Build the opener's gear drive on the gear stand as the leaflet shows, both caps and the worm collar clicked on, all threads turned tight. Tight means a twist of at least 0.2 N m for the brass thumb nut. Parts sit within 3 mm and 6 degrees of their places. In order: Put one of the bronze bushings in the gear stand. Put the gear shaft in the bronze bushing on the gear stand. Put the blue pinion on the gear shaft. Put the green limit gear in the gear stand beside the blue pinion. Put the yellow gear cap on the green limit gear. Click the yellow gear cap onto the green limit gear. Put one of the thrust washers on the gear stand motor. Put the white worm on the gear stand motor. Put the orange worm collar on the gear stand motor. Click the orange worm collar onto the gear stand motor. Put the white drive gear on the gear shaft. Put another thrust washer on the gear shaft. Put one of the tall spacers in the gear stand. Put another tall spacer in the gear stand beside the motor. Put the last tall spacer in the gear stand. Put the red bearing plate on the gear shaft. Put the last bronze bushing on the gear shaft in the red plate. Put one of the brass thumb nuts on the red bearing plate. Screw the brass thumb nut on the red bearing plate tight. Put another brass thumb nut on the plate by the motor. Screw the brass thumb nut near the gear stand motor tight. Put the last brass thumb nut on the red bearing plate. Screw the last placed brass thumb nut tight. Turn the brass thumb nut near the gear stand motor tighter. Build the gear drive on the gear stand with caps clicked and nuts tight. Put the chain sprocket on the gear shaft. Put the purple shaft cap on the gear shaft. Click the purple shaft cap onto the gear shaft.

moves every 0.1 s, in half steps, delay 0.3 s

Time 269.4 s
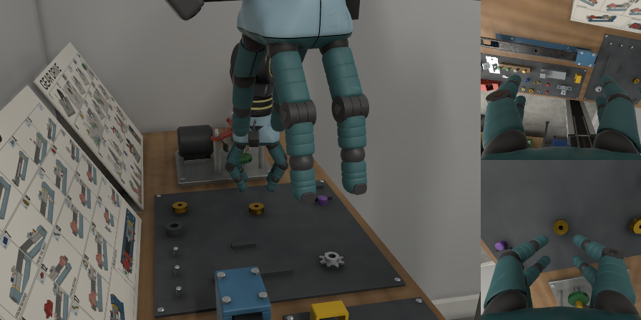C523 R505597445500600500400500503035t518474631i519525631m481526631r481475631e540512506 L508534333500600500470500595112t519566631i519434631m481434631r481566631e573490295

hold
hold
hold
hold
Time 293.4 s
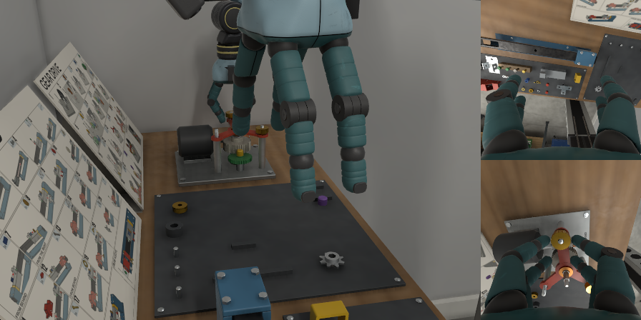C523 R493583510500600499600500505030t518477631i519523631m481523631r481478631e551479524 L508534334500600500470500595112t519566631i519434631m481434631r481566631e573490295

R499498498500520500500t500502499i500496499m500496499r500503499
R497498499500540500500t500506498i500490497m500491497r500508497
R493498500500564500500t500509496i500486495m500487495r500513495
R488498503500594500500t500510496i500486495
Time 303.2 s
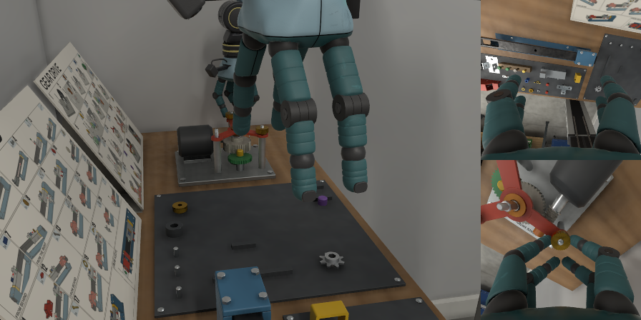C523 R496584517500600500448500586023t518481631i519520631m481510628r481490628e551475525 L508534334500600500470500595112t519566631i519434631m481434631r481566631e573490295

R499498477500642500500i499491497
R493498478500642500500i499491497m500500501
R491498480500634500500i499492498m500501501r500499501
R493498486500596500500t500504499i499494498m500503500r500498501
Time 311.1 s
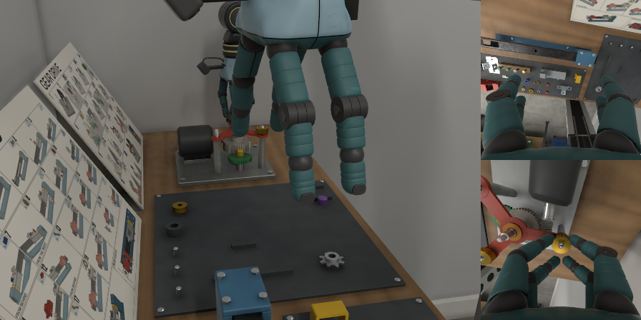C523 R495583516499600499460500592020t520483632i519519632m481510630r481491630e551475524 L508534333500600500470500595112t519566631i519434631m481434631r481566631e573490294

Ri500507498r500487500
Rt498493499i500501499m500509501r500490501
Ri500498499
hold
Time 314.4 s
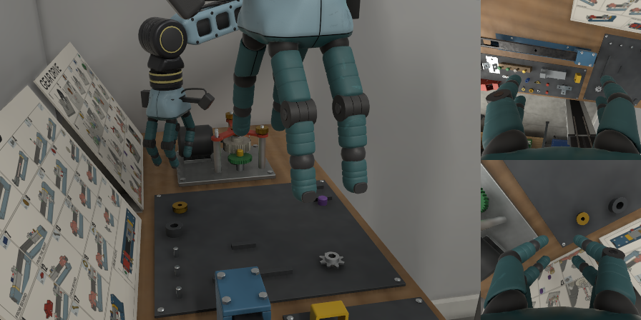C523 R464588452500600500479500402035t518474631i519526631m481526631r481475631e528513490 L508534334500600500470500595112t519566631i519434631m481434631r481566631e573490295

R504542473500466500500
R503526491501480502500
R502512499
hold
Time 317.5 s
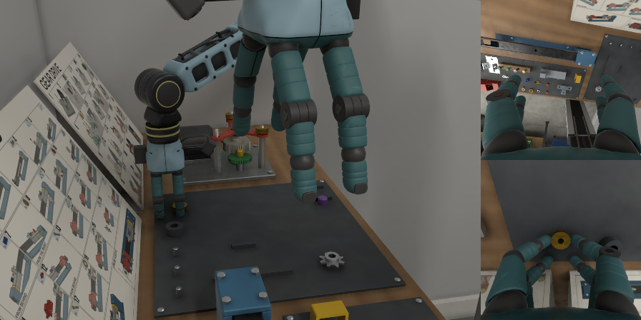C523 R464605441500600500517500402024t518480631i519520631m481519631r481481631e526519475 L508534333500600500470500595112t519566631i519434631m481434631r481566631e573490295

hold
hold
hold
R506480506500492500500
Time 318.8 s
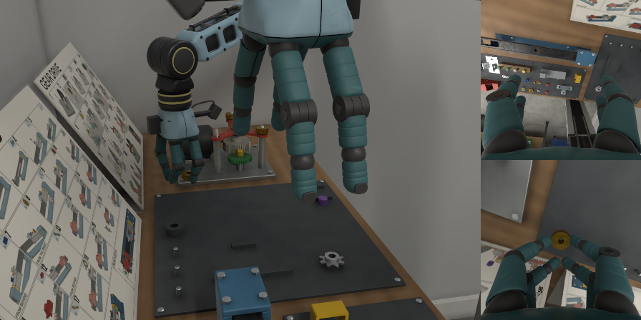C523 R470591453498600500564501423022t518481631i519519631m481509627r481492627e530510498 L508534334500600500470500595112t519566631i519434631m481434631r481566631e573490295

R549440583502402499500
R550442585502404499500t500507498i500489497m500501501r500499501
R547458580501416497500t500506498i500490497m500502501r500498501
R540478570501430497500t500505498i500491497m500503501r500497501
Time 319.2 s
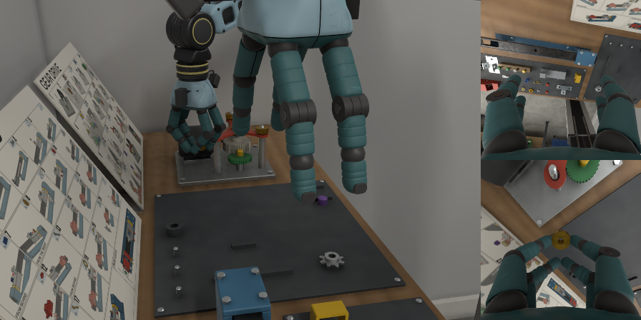C523 R478581465499600500595501470022t518481631i519519631m481508627r481492627e537499511 L508534334500600500470500595112t519566631i519434631m481434631r481566631e573490295

R527502547499450498500m500503501r500497501
R516516523499466498500t500504499i500492498m500503501r500497501
R508518509t500506499i500489497m500500499r500499500
Rt500508498i500487496m500497499r500503499
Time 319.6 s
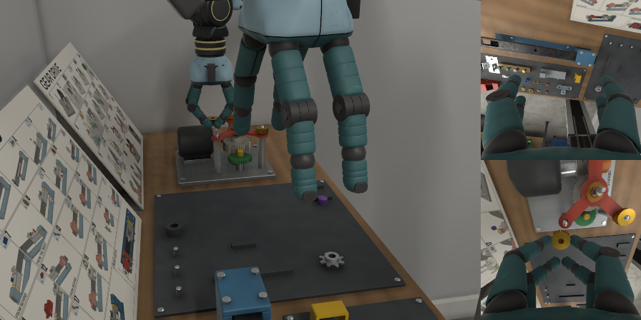C523 R485575478499600500599501516023t518481631i519520631m481510628r481491628e544489519 L508534334500600500470500595112t519566631i519434631m481434631r481566631e573490295

R502502499
Rt500509497i500486495m500496499r500504498
Ri500487496m500498500r500502500
Rt500507498i500489497m500501501r500499501
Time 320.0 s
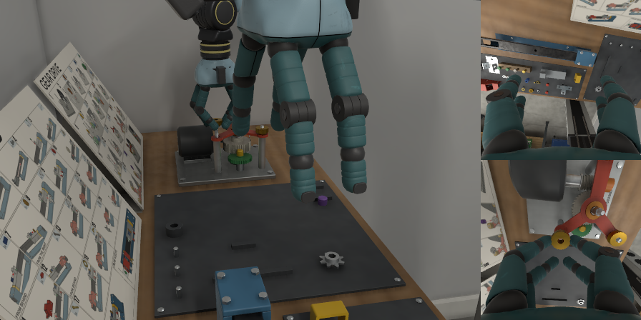C523 R486578480500600499596500527022t518481631i519519631m481510628r481490628e544490519 L508534334500600500470500595112t519566631i519434631m481434631r481566631e573490295

R503502501t500506498i500491497m500503501r500497501
R503510501t500505499i500492498m500504502r500496502
R503516501t500504499i500493498m500505501r500496501
R503518501m500504501
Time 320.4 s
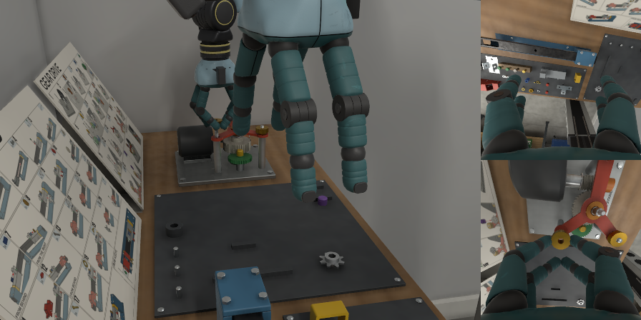C523 R486577480500600499596500527022t518481631i519520631m481508628r481492628e544490519 L508534334500600500470500595112t519566631i519434631m481434631r481566631e573490295

R503518501501500502500r500498501
R503520501i500492498r500499500
R504516499t500506498i500490497m500497499r500502499
Rt500507498i500489497m500496499r500503499
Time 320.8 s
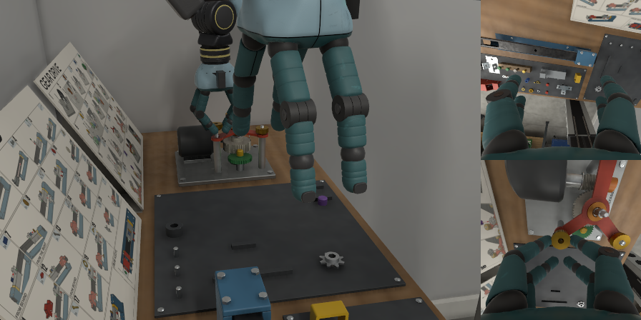C523 R486580480500600499596500527023t518481631i519520631m481513629r481488629e543491519 L508534334500600500470500595112t519566631i519434631m481434631r481566631e573490295

R503504501i500488496r500503499
Rm500497499r500503499
Ri500489497m500499500r500501500
Ri500491497m500501500
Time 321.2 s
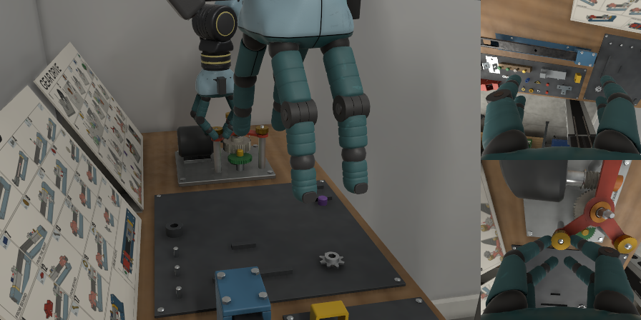C523 R486582480500600500596500527022t518481631i519519631m481511628r481489629e543492518 L508534333500600500470500595112t519566631i519434631m481434631r481566631e573490295

R501502502500504500500t500506499m500502501r500498501
R498502501500522500500t500505499i500492498m500503501
R496502501500548500500i500492498r500497501
R489504502500584500500t500504499i500493498m500502501
R485504503499614498500i500494499m500502501r500497501
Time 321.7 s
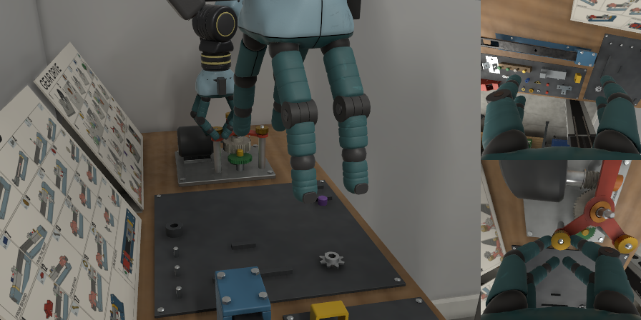C523 R486583480499600500597500524023t518481631i519519631m481511629r481490629e543493518 L508534333500600500470500595112t519566631i519434631m481434631r481566631e573490295

R483504507497632499500
R484502508498640501500
R487502513500642500500m500501500
R490502517500644500500
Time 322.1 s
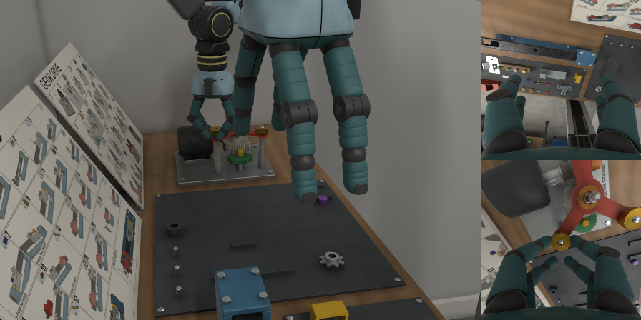C523 R483583480500600500595500468023t518481631i519520631m481513630r481487630e542494517 L508534333500600500470500595112t519566631i519434631m481434631r481566631e573490295

R493502519500644500500e496500498
R496502519500644500500
R502500521500642500500
R505500521498642501500i500493498r500501500
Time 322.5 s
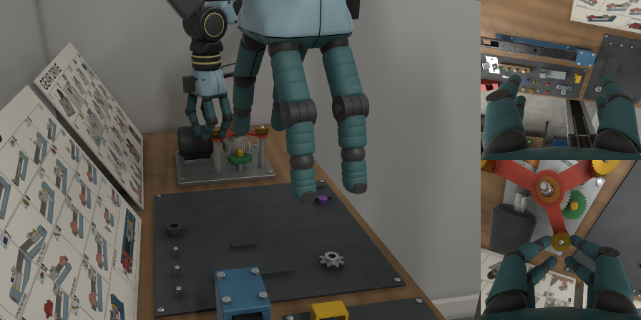C523 R481583483500600500541500409023t518481631i519520631m481514630r481486630e542495517 L508534334500600500470500595112t519566631i519434631m481434631r481566631e573490295

R509500520498642501500m500499500
R512500518500644500500
R517500515500644500500
R521500513500644500500
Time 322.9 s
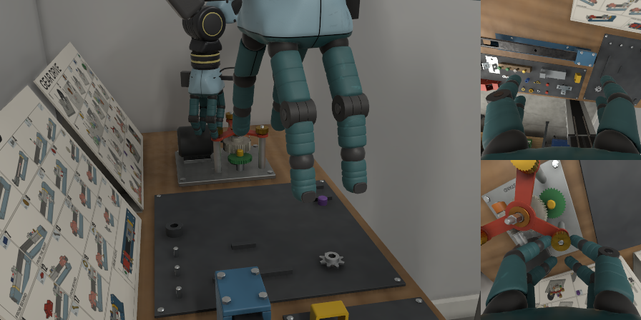C523 R481583487500600500452500412023t518481631i519520631m481513630r481487630e543494517 L508534334500600500470500595112t519566631i519434631m481434631r481566631e573490295

R522500507500642500500t501504499i499494498m500501500r500499500
R524500503500642500500i499494498m500502500r500498500
R523500499500642500500t501503499i499495498
R524500496498642501500i499494498
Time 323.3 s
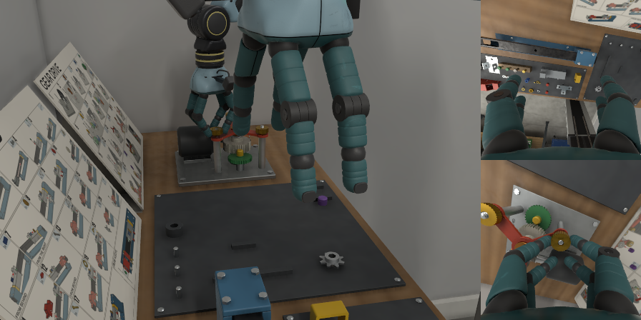C523 R483583489500600500406500466023t518481631i519520631m481513630r481487630e545493519 L508534334500600500470500595112t519566631i519434631m481434631r481566631e573490295

R520500491498642501500t500505498i499491497m500497499r500503499
R520500487500642500500t500509497i499487496m500493497r500507497
R518500483499642498500t500510497i499486496m500492497r500508497
R514498481500642500500
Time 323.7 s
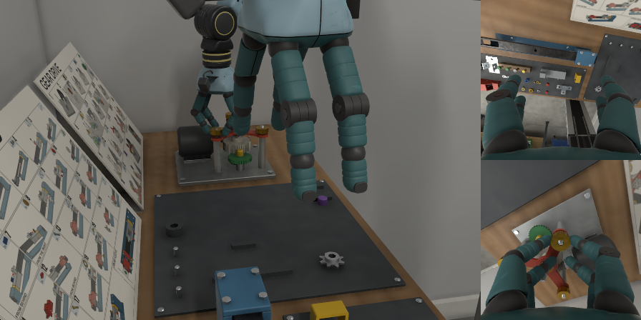C523 R487583488499600500411500546023t519480631i519520631m481514630r481486630e546491520 L508534334500600500470500595112t519566631i519434631m481434631r481566631e573490295

R510498479500642500500
R505500479500642500500t500508498m500499500r500501500e494508494
R500500478500642500500t500507498i499488496m500501501r500499501e490508492
R498500479498634501500i499490497m500502501r500498501e493512493
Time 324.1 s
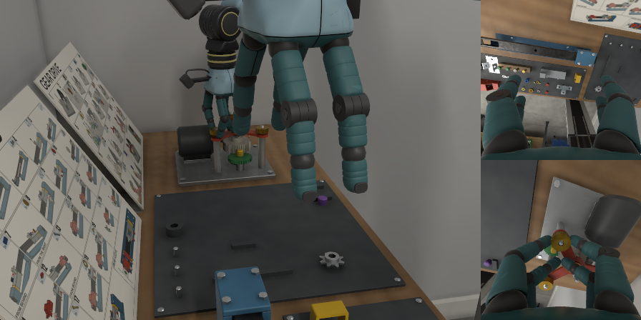C523 R489583486500600500473500596022t519481631i519519631m481507627r481493627e547491521 L508534334500600500470500595112t519566631i519434631m481434631r481566631e573490295

R497498485498596501500t500506498i499491497m500503501r500497501e496514493
R500498493500552500500t500505499i499492498m500504502r500496502e498508497
Rt500504499i499493498m500504501r500496501
R502500499500506500500m500503501
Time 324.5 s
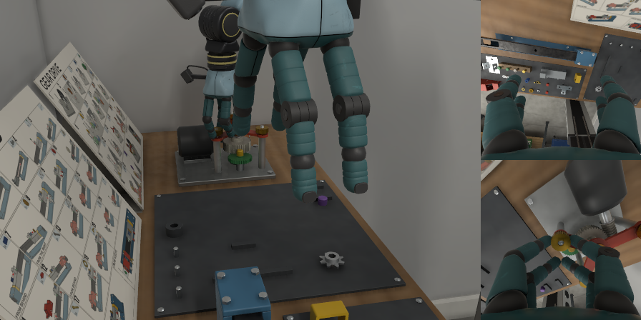C523 R489583482500600500546500589022t518481631i519519631m481509628r481491628e546493520 L508534334500600500470500595112t519566631i519434631m481434631r481566631e573490295

hold
Rt500505499i499492498
R503500501500492500500t500503499i500496499
R504498502500476500500t501500500i500501500m500499500r500501500
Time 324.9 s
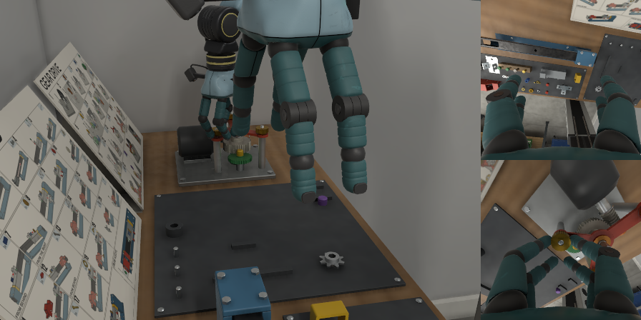C523 R489583482500600500554500584023t518481631i519520631m481512629r481488629e546493520 L508534334500600500470500595112t519566631i519434631m481434631r481566631e573490295

R507498507500446500500t500498500i500502500m500502500r500498500
R507496514500408500500t500496500i500504500m500504500r500496500
R508496519500378500500
R505496521500362500500i500502500
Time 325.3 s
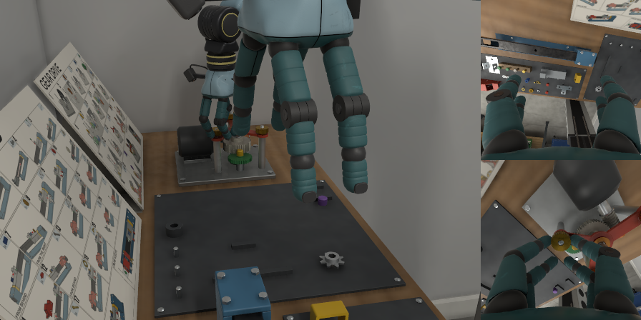C523 R489583482500600500543500590025t519480631i519521631m481512629r481488629e546492520 L508534334500600500470500595112t519566631i519434631m481434631r481566631e573490295

R500498522500356500500t500499500i500500499m500505501r500495501
R495498521500354500500t500501500i500499500m500506502r500494502
R488498518500354500500t500501500
R486498515501354502500m500504501r500496501
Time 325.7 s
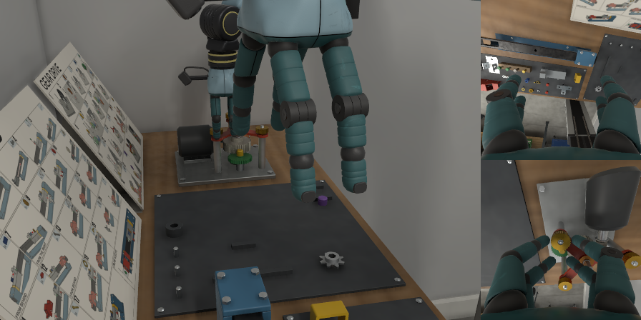C523 R489583486500600500470500596031t518476631i519524631m481517629r481483629e547490521 L508534334500600500470500595112t519566631i519434631m481434631r481566631e573490295

R482498510501354502500
R480498506501352502500m500502500
R479498502500352500500r500499500
R481498496500352500500
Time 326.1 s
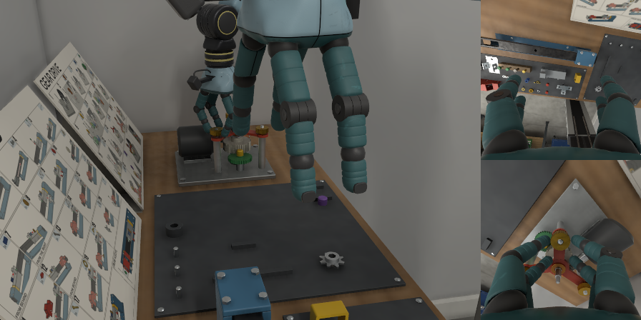C523 R486583489500600500405500531029t518477631i519523631m481522631r481478631e546491520 L508534334500600500470500595112t519566631i519434631m481434631r481566631e573490295

R482498491500354500500
R484498487501354502500
R486498483501354502500
R489498481501354502500e484510487
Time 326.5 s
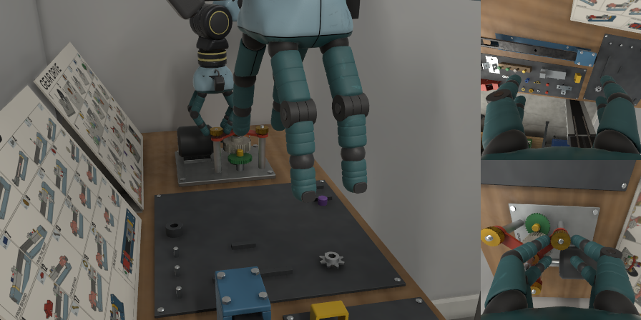C523 R483583489500600500409500458029t518477631i519523631m481523631r481477631e545493519 L508534334500600500470500595112t519566631i519434631m481434631r481566631e573490295

R493498478500354500500e485506488
R499498477500354500500
R503498476500354500500
R508498476501354502500
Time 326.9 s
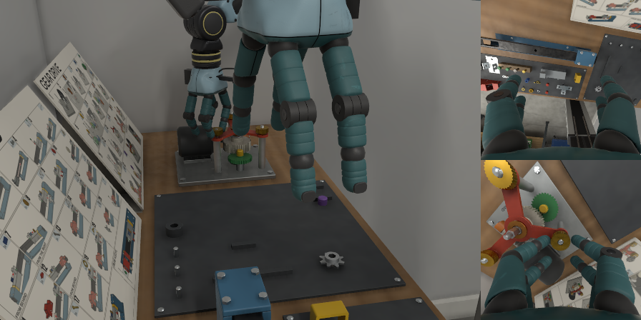C523 R481583486500600500471500404029t518477631i519523631m481523631r481477631e543495517 L508534334500600500470500595112t519566631i519434631m481434631r481566631e573490295

R513498479501354502500
R518498480501354502500
R520498484500354500500
R524498489500352500500
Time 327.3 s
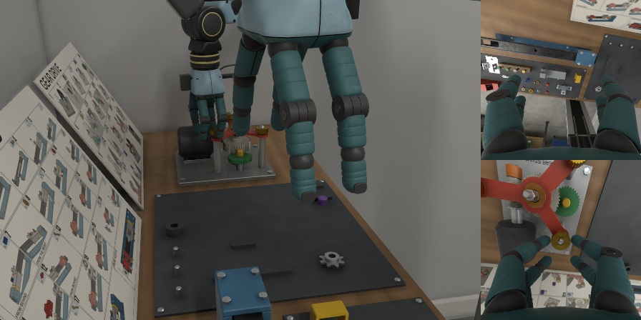C523 R481583482500600500553500415029t518477631i519523631m481523631r481477631e542495517 L508534334500600500470500595112t519566631i519434631m481434631r481566631e573490295

R524498493500352500500
R526498499500354500500
R522498500500380500500
R514498500500424500500
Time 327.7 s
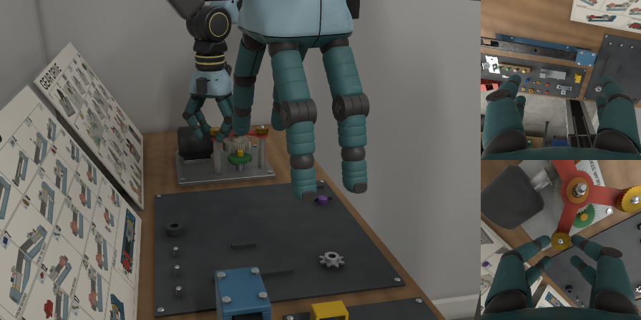C523 R484583480500600500599500485029t518477631i519523631m481523631r481477631e542494517 L508534334500600500470500595112t519566631i519434631m481434631r481566631e573490295

hold
hold
hold
hold
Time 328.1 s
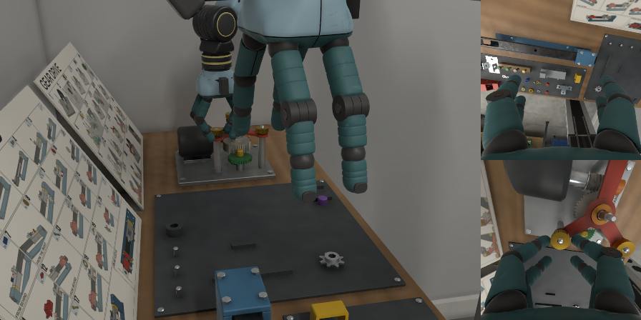C523 R487583480500600500593500537029t518477631i519523631m481523631r481477631e543492518 L508534334500600500470500595112t519566631i519434631m481434631r481566631e573490295

R503498501500502500500t500505500i500495500m500495500r500504500
R502498499500506500500
R502500499500512500500i500496500r500504500
R499500498500520500500t500502499i500495498m500497499r500504499
R496500498500540500500t500506497i500489496m500492497r500509497
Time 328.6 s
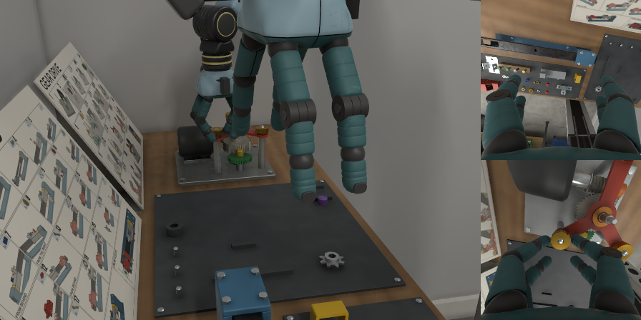C523 R487583480500600500593500538026t518479631i519521631m481521631r481478631e543492518 L508534334500600500470500595112t519566631i519434631m481434631r481566631e573490295

R492498498500564500500t500510496i500484494m500487495r500514495
R487498499500594500500
R484498501500618500500t500511497i500483494m500491497r500509497
R482498505500634500500
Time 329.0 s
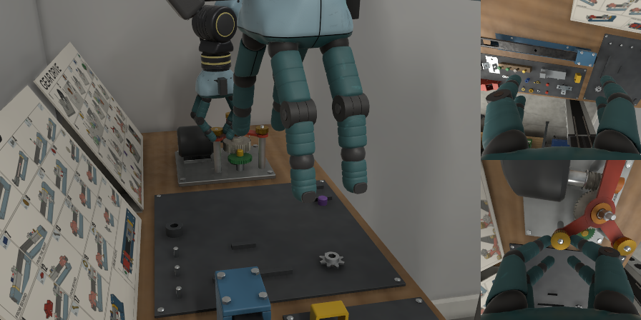C523 R486583480500600500598500518023t518481630i519519631m481513629r481487629e543493518 L508534334500600500470500595112t519566631i519434631m481434631r481566631e573490295

R482498510501640502500r500502499e493506493
R485498513500640500500t501509497i500485495m500499500r500501500e493504493
R488498515500640500500t501508498i500487496m500501501r500499501e495502496
R492498520500642500500t500507498i500488496m500503501r500497501
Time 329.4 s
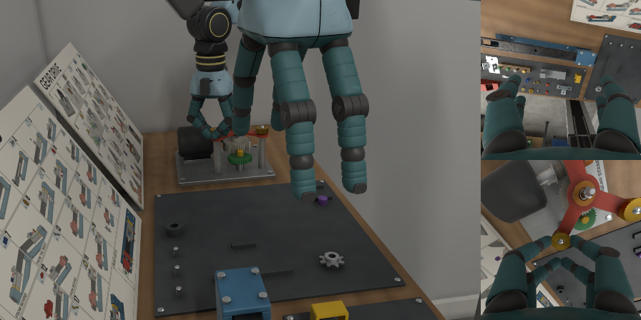C523 R483583480500600499590500457022t518481631i519519631m481507627r481494627e542495517 L508534334500600500470500595112t519566631i519434631m481434631r481566631e573490295

R497498521500642500500t500506499i500490497m500504501r500496501
R500498522500642500500t500505498i500491497m500504501r500495501
R505498521500642500500t500505499i500492498m500504501r500496501
R509498520500642500500
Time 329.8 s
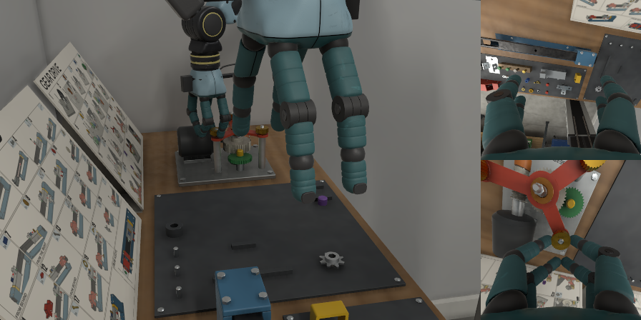C523 R480583483500600499530500405022t518481631i519519631m481508628r481492628e542495517 L508534334500600500470500595112t519566631i519434631m481434631r481566631e573490295

R515498519500640500500t500507498i500488496m500498499r500502499
R518498517500640500500t500509497i500485495m500495498r500505498
R521500513500640500500
R523498509499642498500m500497499r500503499
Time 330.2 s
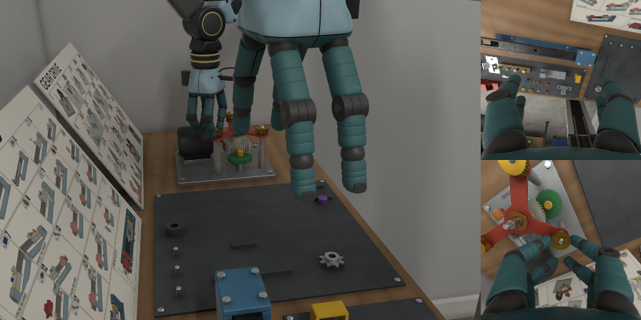C523 R481583487500600500451500413023t518481631i519520631m481512629r481488628e543494518 L508534334500600500470500595112t519566631i519434631m481434631r481566631e573490295

R525498505499642498500t500507497i500487495
R524498500500642500500t501506498i500488496m500502501r500498501
R524498496500642500500i500489496m500503501
R523498492500642500500i500488496m500502501
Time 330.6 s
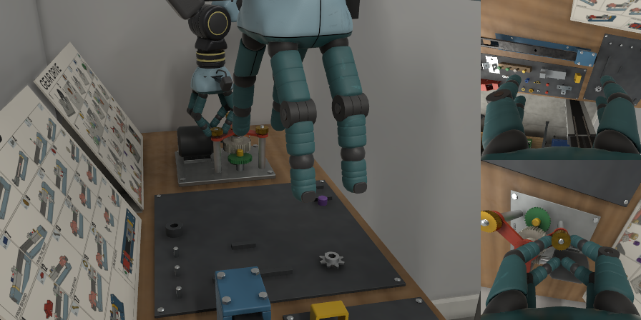C523 R484583489500600500403500477022t518481631i519520631m481508627r481492627e545492520 L508534334500600500470500595112t519566631i519434631m481434631r481566631e573490295

R522498485500642500500t500508498i500487496m500499500r500501500
R519498482500642500500t500509497i500486495m500497499r500502499
R515498480500642500500i500485495r500503499
R510498479499642498500i500486495r500501499
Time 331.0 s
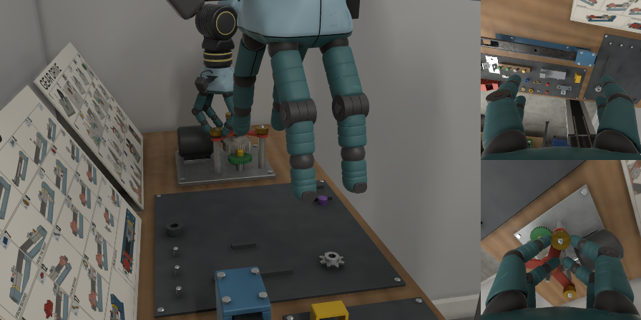C523 R487583488500600500417500555022t519481631i519519631m481510628r481491628e547491521 L508534334500600500470500595112t519566631i519434631m481434631r481566631e573490295

R506498477499642498500t500508498i500487496m500501500r500500501e494506494
R502498477500642500500i500488496r500499501
R497498478500634500500t500507498m500502501r500498501
R497498485500596500500i500489496m500502501
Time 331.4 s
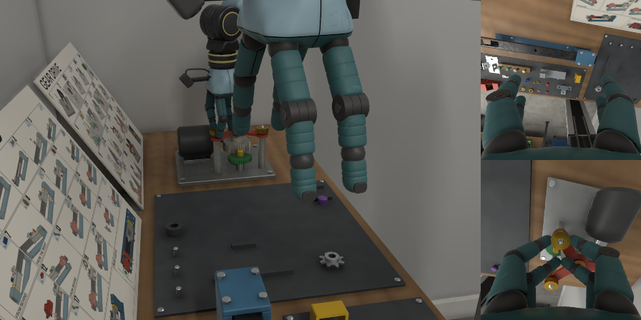C523 R490583485500600500484500599022t519481631i519519631m481508627r481492627e547491520 L508534334500600500470500595112t519566631i519434631m481434631r481566631e573490295

Rt500506499i500490497r500498501
Rm500502501r500498501
Ri500491497m500502501
Rt500506498m500503501r500498500
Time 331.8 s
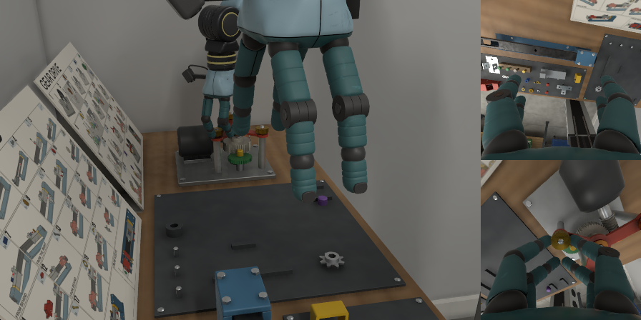C523 R489583482500600500550500587022t519481631i519519631m481509628r481491628e546493520 L508534334500600500470500595112t519566631i519434631m481434631r481566631e573490295

Rt500504499i500493498m500504501r500496501
R503500501501492502500t500502499i500497499m500501500r500499500
R504500502501478502500t500500501i500499500m500498500r500501500
R507500507500448500500t500498500i500502500m500500499r500500499
R507498514500408500500t500496500i500504500m500503500r500497500
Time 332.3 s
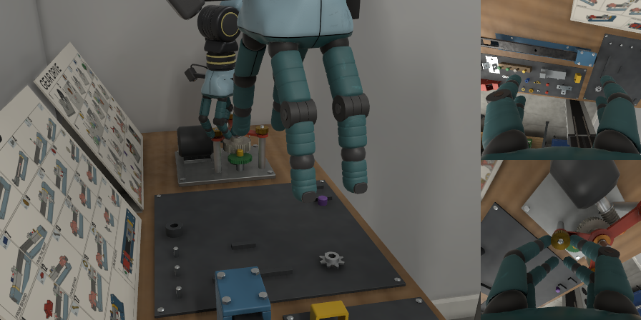C523 R489583482500600500554500584023t518480631i519519631m481513629r481488629e546493520 L508534334500600500470500595112t519566631i519434631m481434631r481566631e573490295

R505498518500378500500
R502498521500362500500m500505501r500496501
R497498521500356500500i500501500m500506502r500494502
R495498521500354500500t500501500m500506502r500493502
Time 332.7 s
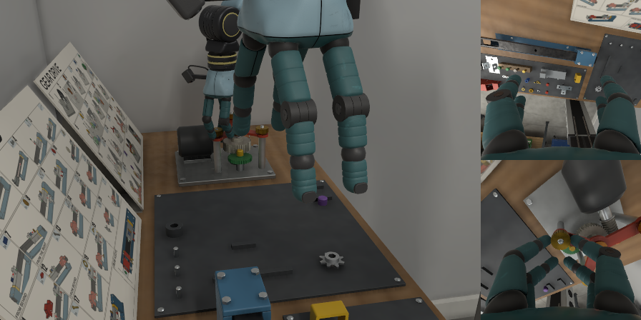C523 R490583484500600500521500598029t518478631i519522631m481513628r481487629e546491520 L508534334500600500470500595112t519566631i519434631m481434631r481566631e573490295

R491498518498354501500t500501500i500499500m500506502
R486498515498354501500r500496501
R482498512501354502500r500497501
R480498506501354502500m500502500
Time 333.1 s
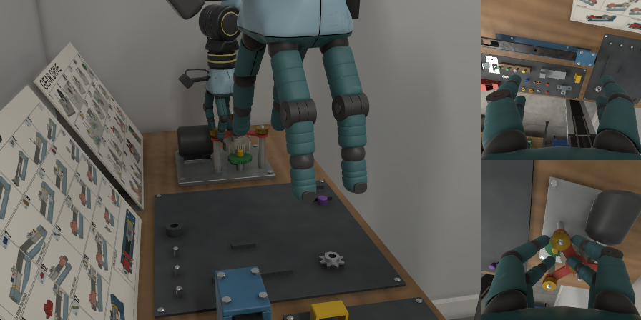C523 R489583487500600500442500582031t518476631i519524631m481519630r481481630e547490521 L508534334500600500470500595112t519566631i519434631m481434631r481566631e573490295

R479498502501354502500
R481498496500354500500r500499500
R482498491500354500500
R483498485500354500500
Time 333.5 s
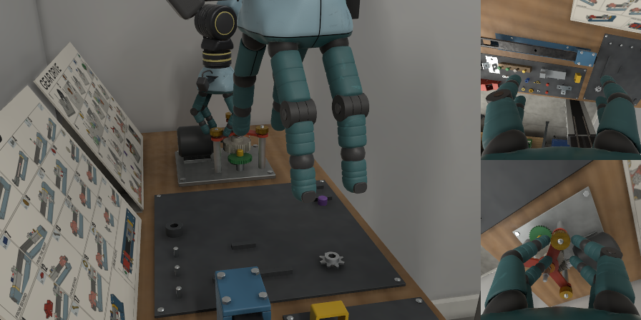C523 R485583489500600500401500511030t518477631i519523631m481522631r481478631e546492520 L508534334500600500470500595112t519566631i519434631m481434631r481566631e573490295

R486498483501352502500
R489498481501352502500e485508488
R493498478501354502500
R497498478501354502500
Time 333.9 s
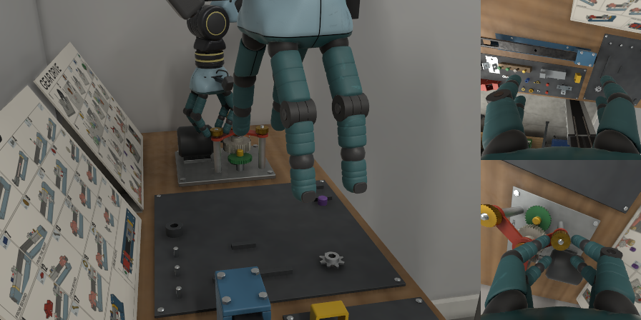C523 R482583488500600500426500433030t518477631i519523631m481523631r481477631e544494518 L508534334500600500470500595112t519566631i519434631m481434631r481566631e573490295

R503498476500354500500
R509498477500354500500
R514498478500354500500
R517498482500354500500
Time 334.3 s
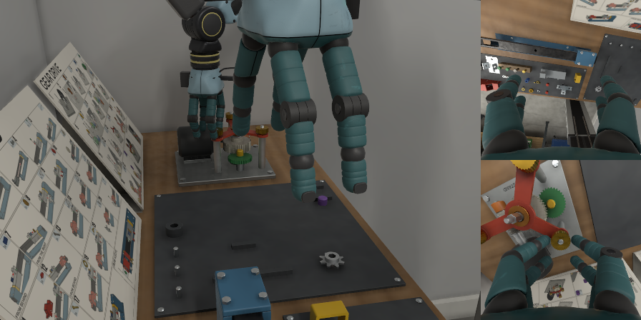C523 R480583484500600500502500400030t518477631i519523631m481523631r481477631e542495517 L508534334500600500470500595112t519566631i519434631m481434631r481566631e573490295

R520498484500354500500
R523498487500354500500
R524498493501354502500
R525498498501354502500
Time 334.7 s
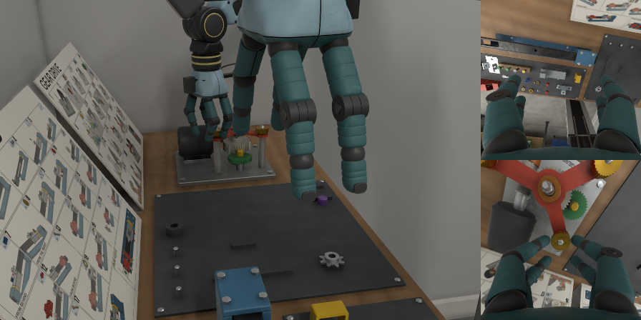C523 R482583481500600500577500436030t518477631i519523631m481523631r481477631e542495517 L508534334500600500470500595112t519566631i519434631m481434631r481566631e573490295

R523498502500380500500
R516500502500424500500
hold
hold
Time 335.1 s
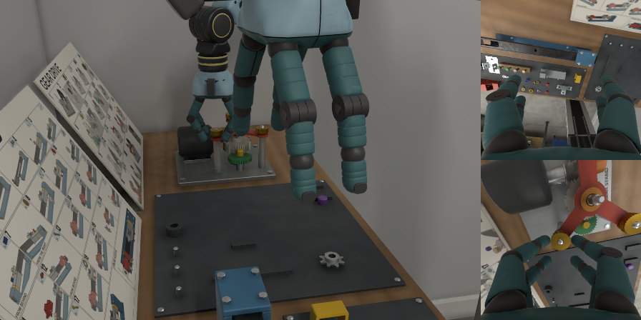C523 R486583480500600500599500515030t518477631i519523631m481523631r481477631e543493518 L508534334500600500470500595112t519566631i519434631m481434631r481566631e573490295

R502498499
hold
hold
hold
